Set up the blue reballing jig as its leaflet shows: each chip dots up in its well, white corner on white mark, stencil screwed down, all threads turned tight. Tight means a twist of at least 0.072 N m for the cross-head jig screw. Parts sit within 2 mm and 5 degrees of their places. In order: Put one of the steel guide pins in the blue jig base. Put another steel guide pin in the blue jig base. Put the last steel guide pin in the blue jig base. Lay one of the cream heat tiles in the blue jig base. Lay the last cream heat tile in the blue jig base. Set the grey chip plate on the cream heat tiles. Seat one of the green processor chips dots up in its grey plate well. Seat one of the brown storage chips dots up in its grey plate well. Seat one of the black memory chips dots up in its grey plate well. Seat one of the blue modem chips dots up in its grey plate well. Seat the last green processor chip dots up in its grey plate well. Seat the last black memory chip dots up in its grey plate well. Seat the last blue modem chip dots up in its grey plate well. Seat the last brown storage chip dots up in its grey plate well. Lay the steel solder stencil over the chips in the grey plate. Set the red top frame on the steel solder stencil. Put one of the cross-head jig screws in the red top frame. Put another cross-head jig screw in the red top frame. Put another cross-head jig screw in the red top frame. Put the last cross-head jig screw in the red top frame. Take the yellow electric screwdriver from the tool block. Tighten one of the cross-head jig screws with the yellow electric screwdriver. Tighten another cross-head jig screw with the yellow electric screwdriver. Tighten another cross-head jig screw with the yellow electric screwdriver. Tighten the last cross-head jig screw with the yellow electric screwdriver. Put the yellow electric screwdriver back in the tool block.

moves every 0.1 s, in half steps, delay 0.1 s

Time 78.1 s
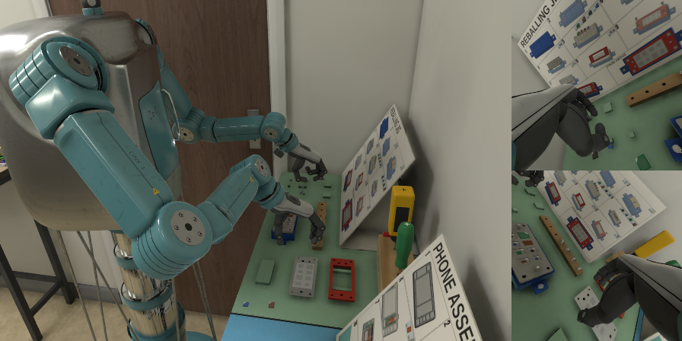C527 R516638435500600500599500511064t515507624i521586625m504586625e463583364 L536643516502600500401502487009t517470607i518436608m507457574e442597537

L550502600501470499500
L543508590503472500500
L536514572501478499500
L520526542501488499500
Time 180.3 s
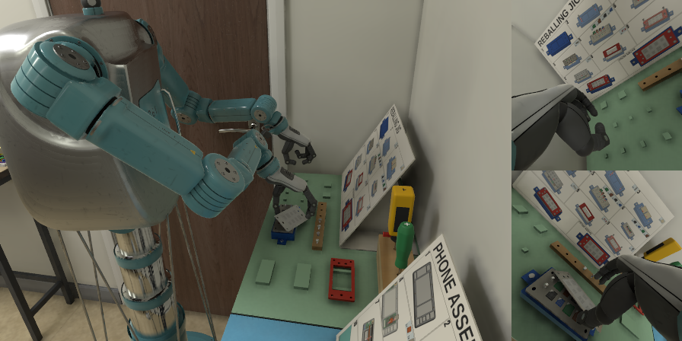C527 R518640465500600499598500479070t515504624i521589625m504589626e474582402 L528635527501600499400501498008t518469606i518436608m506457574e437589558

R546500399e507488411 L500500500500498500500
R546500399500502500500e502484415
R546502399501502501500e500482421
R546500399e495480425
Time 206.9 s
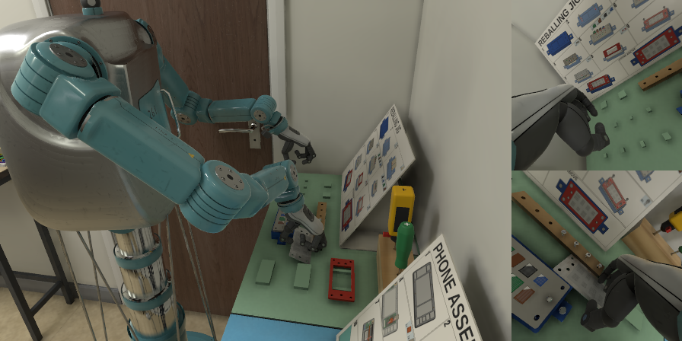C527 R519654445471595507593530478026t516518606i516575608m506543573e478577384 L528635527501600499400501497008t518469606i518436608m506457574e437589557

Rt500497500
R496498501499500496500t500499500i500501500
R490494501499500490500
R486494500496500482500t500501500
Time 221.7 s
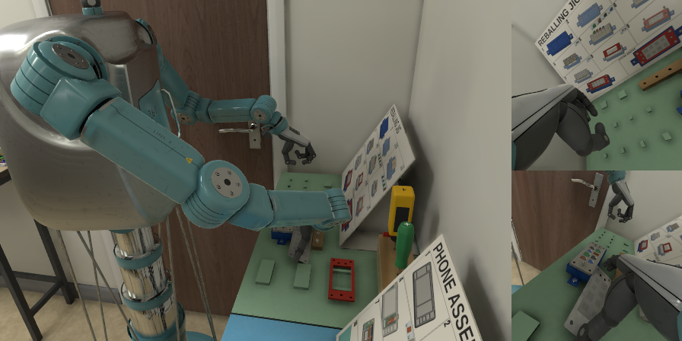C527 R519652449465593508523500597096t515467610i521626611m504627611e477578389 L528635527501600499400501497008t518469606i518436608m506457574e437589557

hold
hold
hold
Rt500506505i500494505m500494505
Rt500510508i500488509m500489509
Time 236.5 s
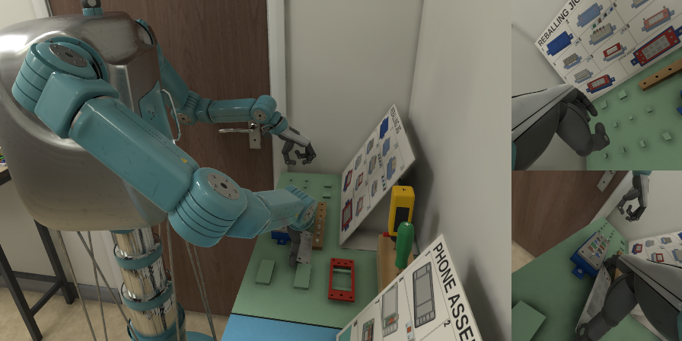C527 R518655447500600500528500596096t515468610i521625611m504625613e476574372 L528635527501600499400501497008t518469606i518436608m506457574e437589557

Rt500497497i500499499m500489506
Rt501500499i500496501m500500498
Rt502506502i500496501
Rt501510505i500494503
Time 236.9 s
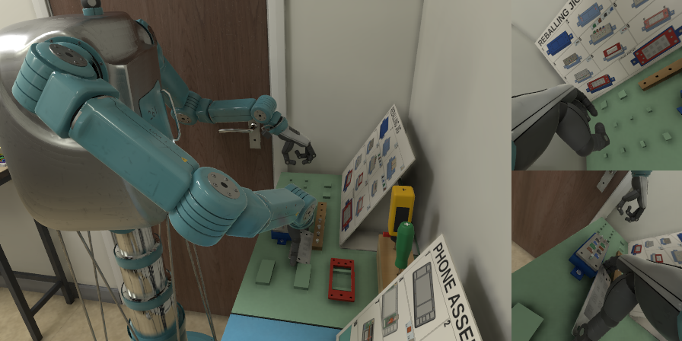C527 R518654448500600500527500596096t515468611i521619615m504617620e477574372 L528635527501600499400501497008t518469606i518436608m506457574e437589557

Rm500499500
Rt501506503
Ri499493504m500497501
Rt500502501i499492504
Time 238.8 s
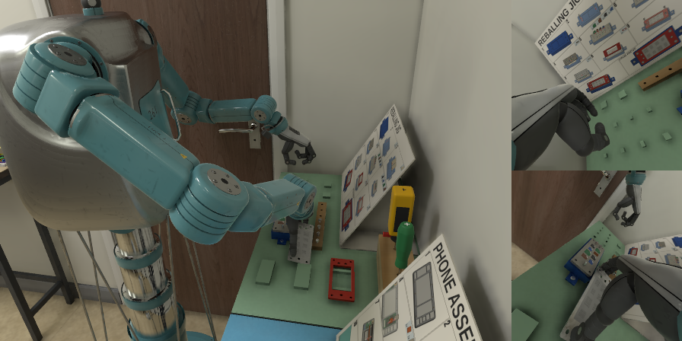C527 R518648448500600500527500596096t515485620i522612620m504612622e478571370 L528635527501600499400501497008t518469606i518436608m506457574e437589557

Rm500497501
Rt500502501i500492503m500496501
R500502494m500496501
hold
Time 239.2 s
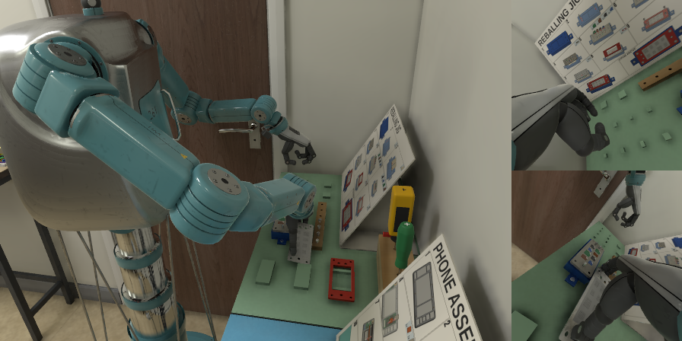C527 R518648449500600501527499596096t515486620i521610621m504610623e478571370 L528635527501600499400501497008t518469606i518436608m506457574e437590557

Rt500501501i499493503m500497501
hold
hold
hold
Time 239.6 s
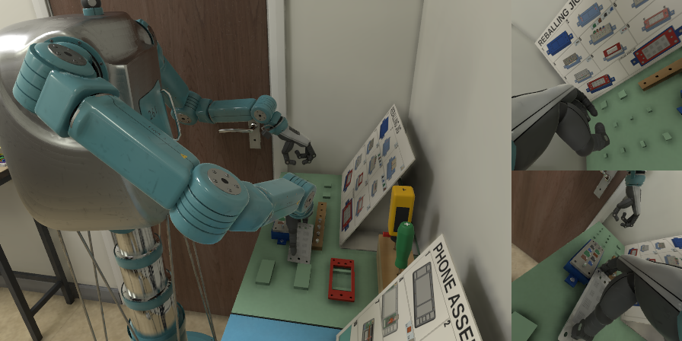C527 R518648449500600501527499596096t515488622i522609622m504608623e478571370 L528635527501600499400501497008t518469606i518436608m506457574e437590557

hold
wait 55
R499500493500496500500
R496498493500492500500
R494496492497492500500
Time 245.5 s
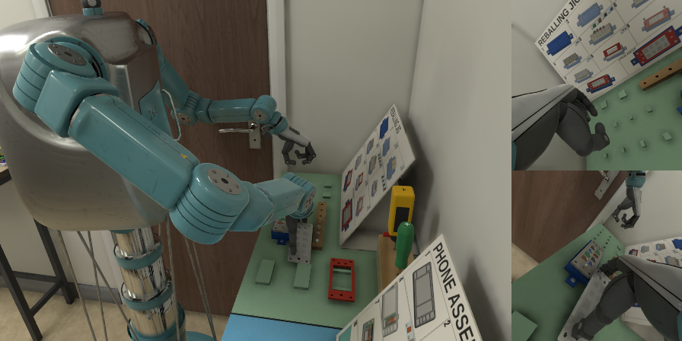C527 R518647449500600501525499597096t515489622i522609622m504608624e478571370 L528635527501600499400501497008t518469606i518436608m506457574e437590557

R494496492497492500500
R497500492496494493500
R499502493496498484500
R499504493496500482500
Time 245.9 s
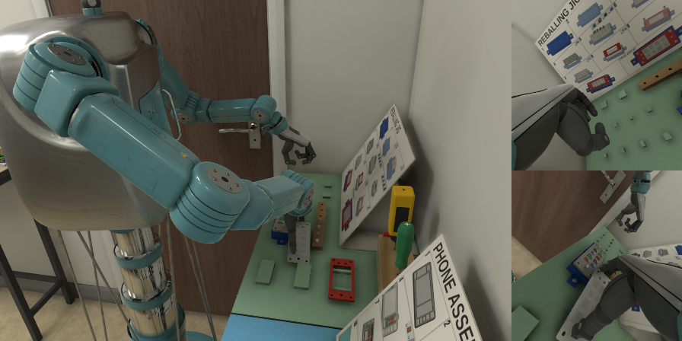C527 R517646449504600500520500598096t515488622i522609623m504608624e478570369 L528635527501600499400501497008t518469606i518436608m506457574e437589557

R499504493496500482500
R499504493494500483500
R500504492494502483500
R499504487496502487500e493502487
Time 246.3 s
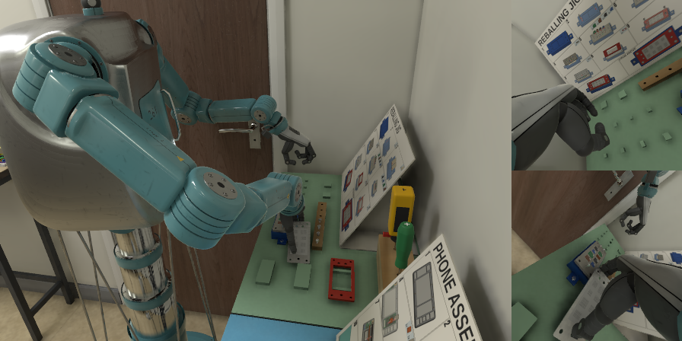C527 R517646449516599497520500598096t515488622i521609623m504607624e476571367 L528635527501600499400501497008t518469606i518436608m506457574e437590557

R498504482e497496486
R500498486t500503501i500495502m500497502e497494489
R499500490t501499501i500503499m500501501
R499500493i500503499
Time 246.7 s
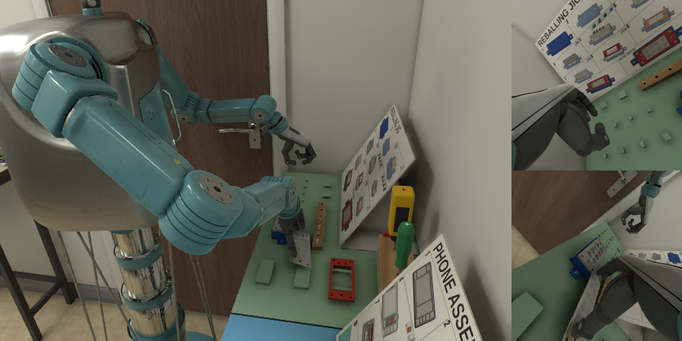C527 R517646446521598495521500598096t515490622i521602625m504605625e475571365 L528635527501600499400501497008t518469606i518436608m506457574e437590557

Ri500505499
Rt500499500
hold
hold
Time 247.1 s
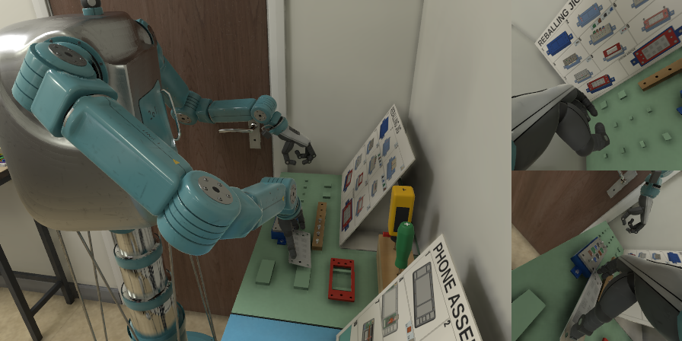C527 R517646445520598495521500598096t515487623i521607624m504607625e475571364 L528635527501600499400501497008t518469606i518436608m506457574e437589557

hold
R500494503
R501486504
R503482503501502504500
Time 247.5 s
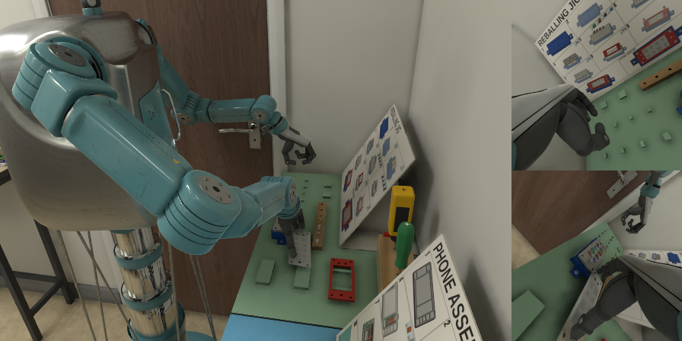C527 R517646445520598495521500598096t515487623i521607624m504607625e475571364 L528635527501600499400501497008t518469606i518436608m506457574e437589557

R504482501501506507500
R506482500503512511500
R507482499504516516500
R508484497506516517500
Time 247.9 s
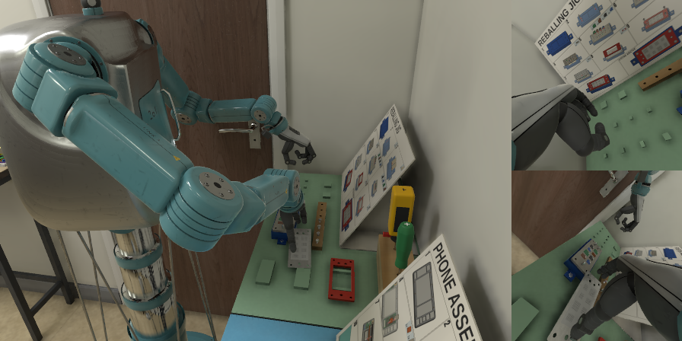C527 R518642446514599496527500596096t515487623i521607624m504607625e476569364 L528635527501600499400501497008t518469606i518436608m506457574e437589557

R510484499504516516500
R507486499504516516500
R506488500504514513500
R504492499504508507500
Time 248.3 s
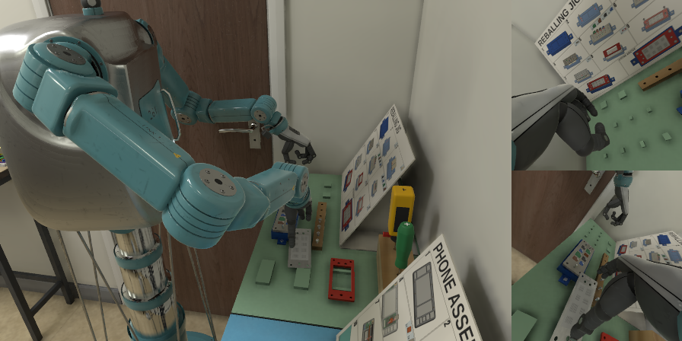C527 R519639445502600499538501593096t515487623i521607624m504607625e477568364 L528635527501600499400501497008t518469606i518436608m506457574e437589557

hold
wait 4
Rt500501500i500499500
hold
Rm500499500
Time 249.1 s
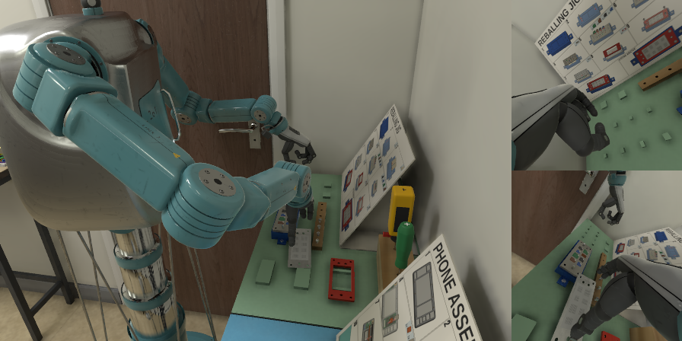C527 R519638445500600500540500592096t515487623i521607624m504607625e477568363 L528635527501600499400501497008t518469606i518436608m506457574e437589557

Ri500499500
Ri500499501
Ri500500501
hold
hold
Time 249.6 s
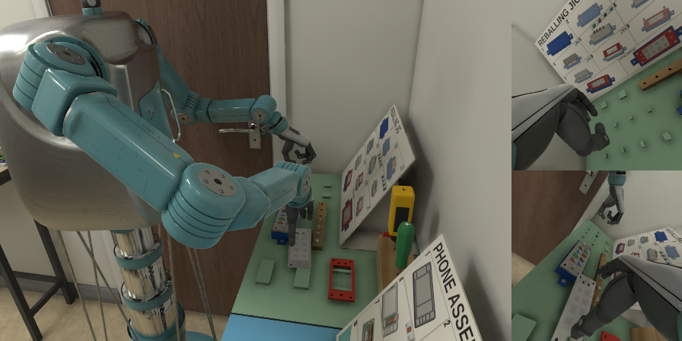C527 R519638445500600500540500592096t515488623i521606624m504606625e477568363 L528635527501600499400501497008t518469606i518436608m506457574e437589557

hold
R501500499500512500500t500509502i500497501m500496501
R500500497500524500500t500515501i500492500m500490500
R499502496499542501500t500515501i500489500m500488500
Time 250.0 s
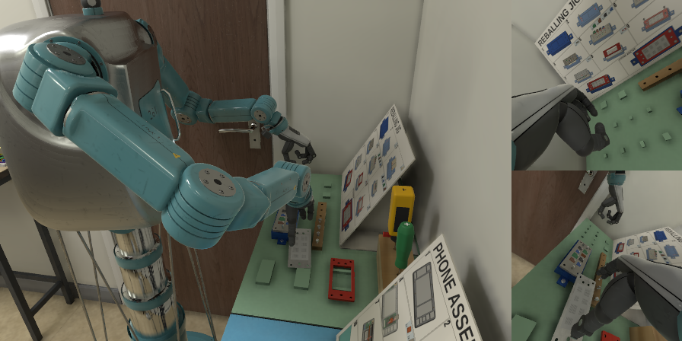C527 R519638445500600500542500591096t515490623i521603625m504605625e476568363 L528635527501600499400501497008t518469606i518436608m506457574e437589557

R499502493499556501500t500506500i501490499m500489500
R500502494499564499500t500503500i501497500m500495500
R501500493500566497500t500502500i500497500m500495500
R500500494501568499500t500506500i500497500m500499500
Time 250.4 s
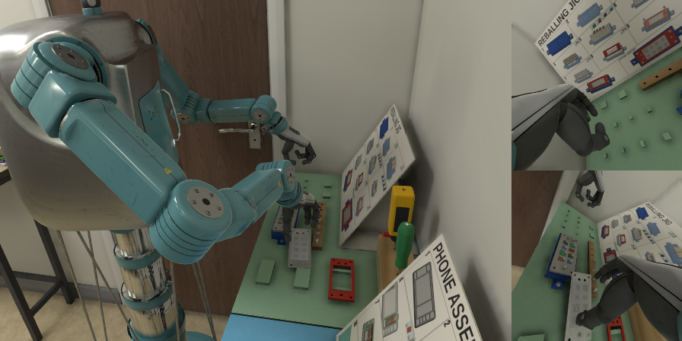C527 R519638444499600499572501569073t515503624i521591625m504592625e471575363 L528635527501600499400501497008t518469606i518436608m506457574e437589557

R500500494500568500500t500501500i500498500m500498500
R500502494499568499500e482536538
R499502493499566499500
R499502493499560499500
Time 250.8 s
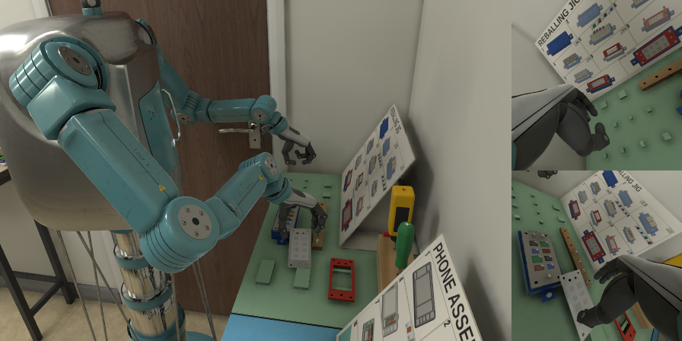C527 R519638443500600500596500526068t515506624i521589625m504590625e465584369 L528635527501600499400501497008t518469606i518436608m506457574e437589557

R499504496499550501500
R500514497499532501500
R499522499499516499500
R499516499499506499500
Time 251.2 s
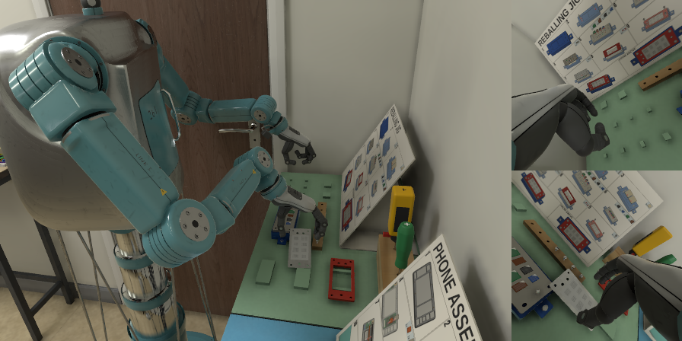C527 R519639442499600500600501491069t515505624i521589625m504589625e462589377 L528635527501600499400501497008t518469606i518436608m506457574e437589557

hold
hold
hold
R501504501507500499500
R501510501513502496500
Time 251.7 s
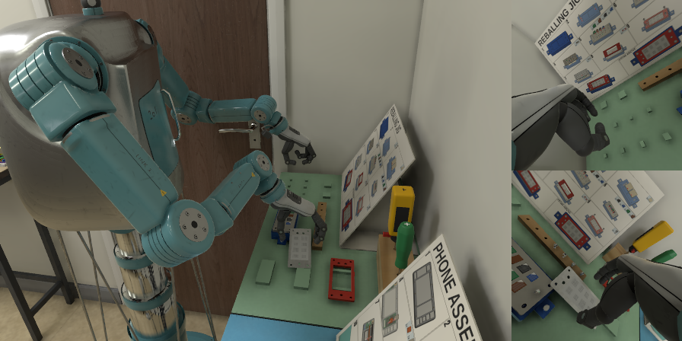C527 R519641441500600500599500488069t515505624i521589625m504589625e462590378 L528635527501600499400501497008t518469606i518436608m506457574e437589557

R501514501517502494500
R500516503518502493500
R500522503517502494500
R501526501511502497500e490504493
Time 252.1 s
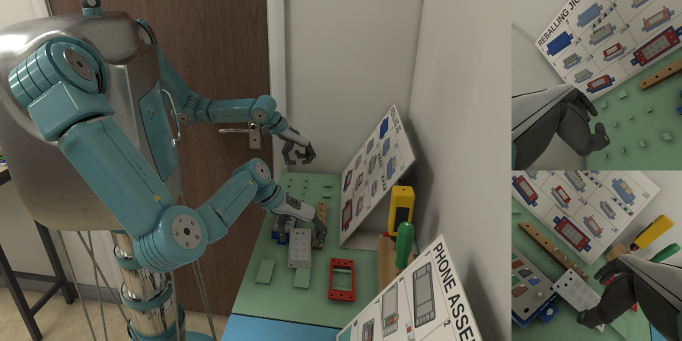C527 R519644442504599511599498487069t515505624i521589625m504589625e458591375 L528635527501600499400501497008t518469606i518436608m506457574e437589557

R500528500504500499500e496502499
R500526500501500499500e496504501
R500518500
hold
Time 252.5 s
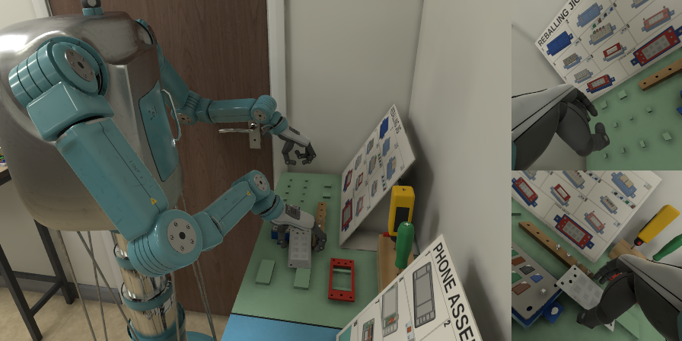C527 R519650443506599516599497486069t515505624i521589625m504589625e457592375 L528635527501600499400501497008t518469606i518436608m506457574e437590557

hold
hold
Rt500506500i500495500m500494500
Rt500512500i500489500m500489500
Rt500512500i500488500m500488500
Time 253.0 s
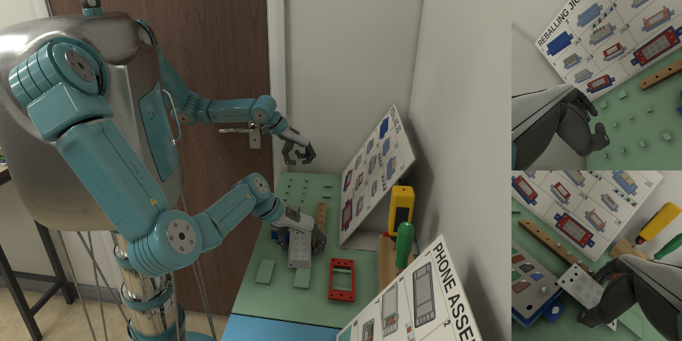C527 R519651443506599516599496486063t515508624i521586625m504586625e456592375 L528635527501600499400501497008t518469606i518436608m506457574e437590557

Rt500502500i500499500m500499500
Rt500510499i500495499m500499499
Rt501519497i499490498m500496499
Rt502526494i499483497m500490498
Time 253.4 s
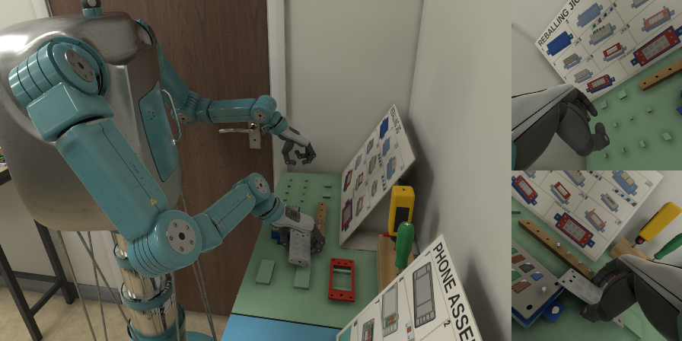C527 R519651443506599516599496486045t515519624i521577625m504580625e456592375 L528635527501600499400501497008t518469606i518436608m506457574e437590557

Rt502522494i499484497m500489498
R500496500t499488503i501505502m500499501
R499496501t498478505i501511503
Rt498478504i501511502m500504502
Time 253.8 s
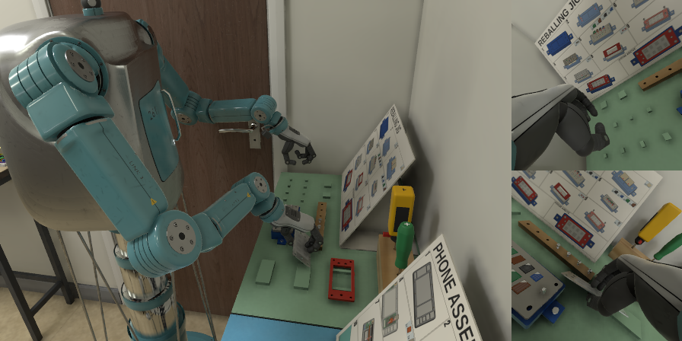C527 R519650443506599516599496486025t516530623i521569625m504572624e456592375 L528635527501600499400501497008t518469606i518436608m506457574e437590557

R500500500t499493500i500503500
Rt500501500
hold
Rt500496500i500505500m500505500
R497500500t500489500i500511500m500511500
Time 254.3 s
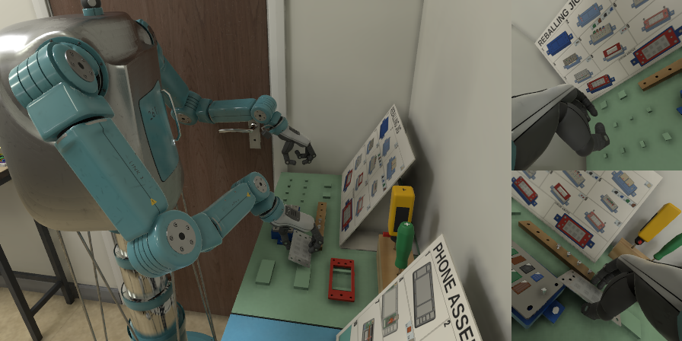C527 R519650443506599516599496486041t515519624i521575625m504575626e456592375 L528635527501600499400501497008t518469606i518436608m506457574e437590557

Rt500489500m500510500
R497500500i500506500
hold
Ri500501500
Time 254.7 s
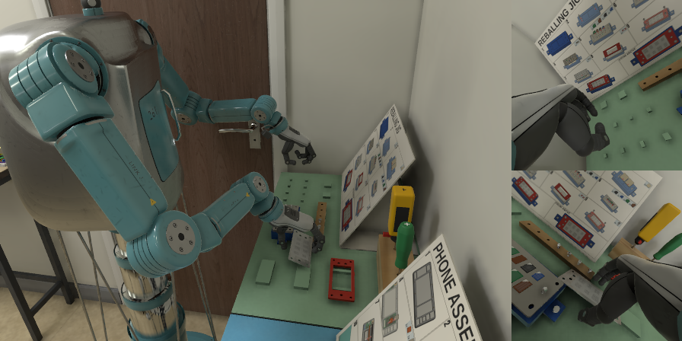C527 R519650443506599516599496486063t515508624i521585625m504585626e456592375 L528635527501600499400501497008t518469606i518436608m506457574e437590557

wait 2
R500498500
R500484500
R501470501499496501500
R503470506497482503500
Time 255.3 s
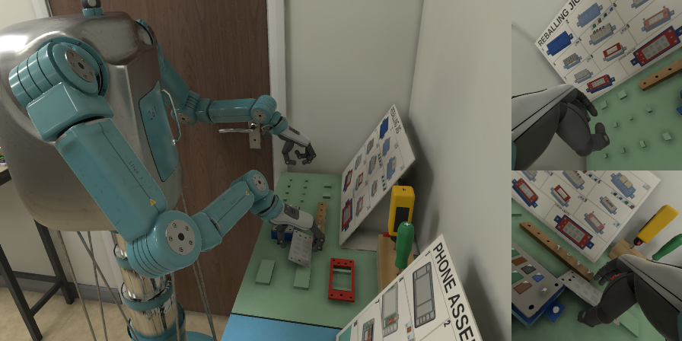C527 R519648443506599516599497486064t515507624i521586625m504586626e456592374 L528635527501600499400501497008t518469606i518436608m506457574e437590557

R506478508494466506500
R506482511490450510500
R507482516486438511500
R507484518485432510500e557450491
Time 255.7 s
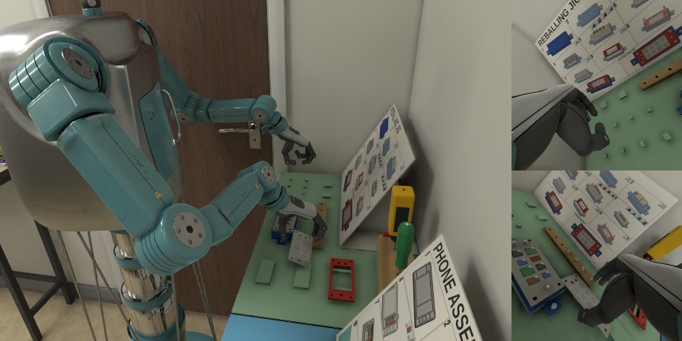C527 R519643445497599510599502514064t515507624i521586625m504586626e461588371 L528635527501600499400501497008t518469606i518436608m506457574e437590557

R507484518485432510500
R506484517483432509500
R504486518483432509500
R504494521483432509500
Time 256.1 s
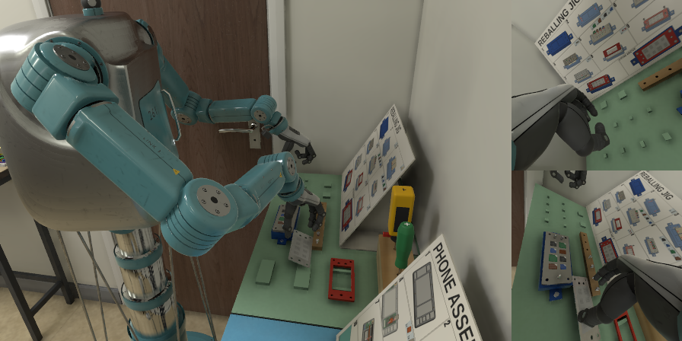C527 R520640448489599494580512559064t515507624i521586625m504586626e473578371 L528635527501600500400501497008t518469606i518436608m506457574e437590557

R504502524483434511500
R503506525482434513500
R502506524482438510500
R502504518484450507500
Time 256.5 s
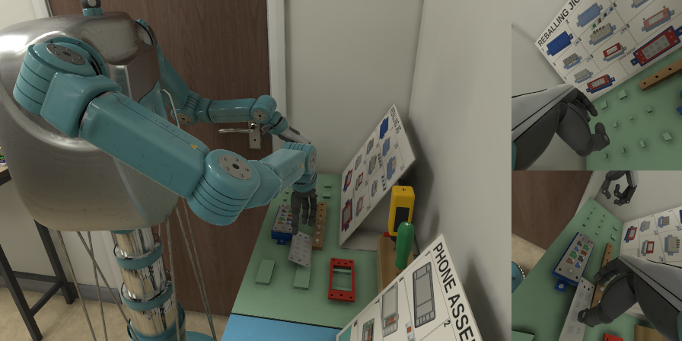C527 R521640452488596475542527587064t515507624i521586625m504586626e482570381 L528635527501600500400501497008t518469606i518436608m506457574e437590557

R501502513489466506500
R500502506494482503500
hold
R500500500
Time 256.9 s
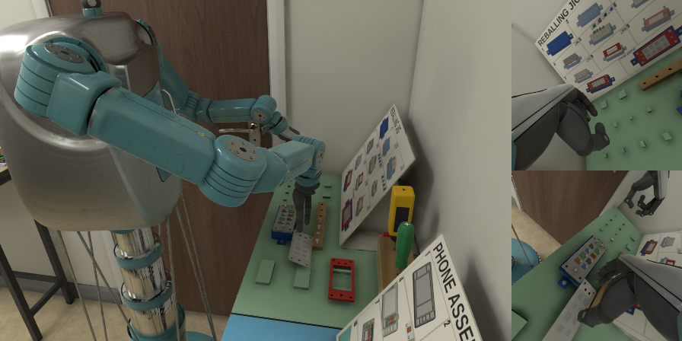C527 R521641454492594467522534591064t515507624i521586625m504586626e485568390 L528635527501600499400501497008t518469606i518436608m506457574e437590557

hold
hold
R500512500
R500522500
R500528500
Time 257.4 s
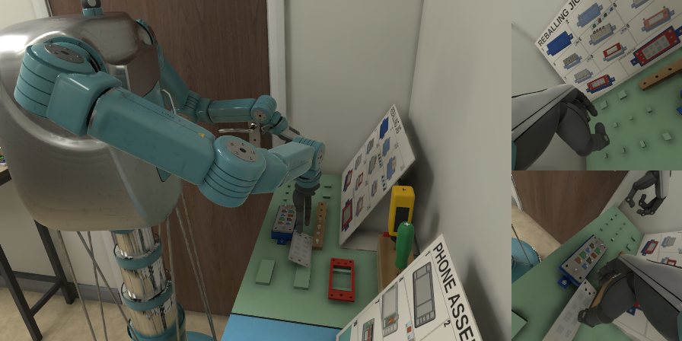C527 R521642454492594467522534591064t515507624i521586625m504586626e485568390 L528635527501600499400501497008t518469606i518436608m506457574e437590557

R501530501499498499500
R500530500
R500526500
R499516493
